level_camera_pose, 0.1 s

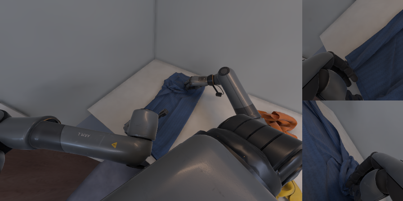R 255 506 503, -23 92 32, -93 -31 20, 0, tips 15 48 120, 24 54 124, 6 57 125, -13 50 121. L -47 467 167, 19 97 -17, 72 -25 -64, 26, tips 17 -25 124, 25 -68 125, 6 -68 124, -15 -69 121. Base. Head -31 52. Camera 1350, 0 78 62, 100 0 0
R564626376477592532407469520000t500500500i500500500m500500500r500500500 L488617292519597483572475436026t500500500i500500500m500500500r500500500 B500500500 E500500

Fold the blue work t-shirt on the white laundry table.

R565623377476592532407469518000t507525485i498481490m500488494 L488617292519597483572475436027
